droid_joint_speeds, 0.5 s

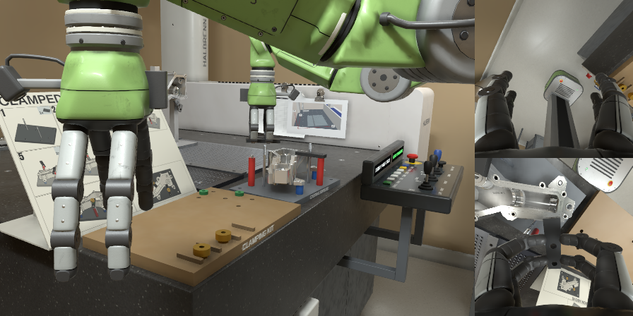R joints 9 4 46 63 120 149 -5, 534 -267 990, 0 1 -100, -42 91 1, 17, tips 19 -17 129, 18 16 130, -18 16 130, -18 -16 130. L joints 31 -26 86 51 123 144 -148, 415 397 1025, 0 0 -100, 49 -87 0, 126, tips 18 74 147, 18 -74 147, -18 -74 147, -18 74 147. Torso joints 820. Base. Camera 174 664 1157, 40 -89 -20, -91 -42 2

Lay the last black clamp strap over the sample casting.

[0.17, 0.23, -0.24, -0.06, 0.13, -0.15, 0.24, 0.98, 0.000, 0.000, 0.000, 0.000, 0.000, 0.000, 0.000, 0.000, 0.000, 0.000, 0.000, 0.000, 0.00, 0.00, 0.00, 0.00, 0.00, 0.00, 0.00, 0.00, 0.000, 0.000, 0.000, 0.000, 0.000, 0.000, 0.000, 0.000, 0.000, 0.000, 0.000, 0.000, 0.000, 0.000, 0.000, 0.000]
